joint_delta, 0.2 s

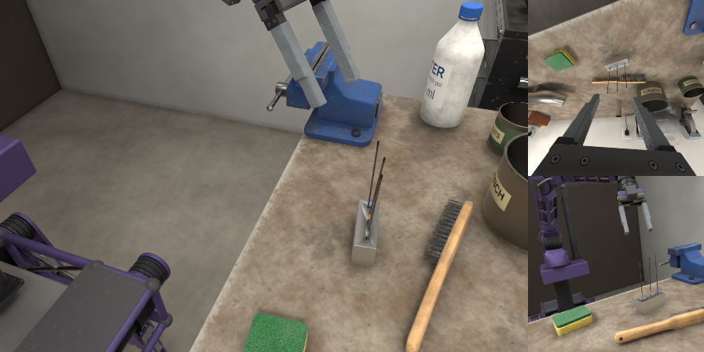R joints 6 39 55 78 114 -68 -101, 644 203 232, 53 -19 -82, 35 94 1, 60. Torso joints 86. Camera 735 -230 479, -29 69 -66, 93 36 -4

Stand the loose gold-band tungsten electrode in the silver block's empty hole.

done
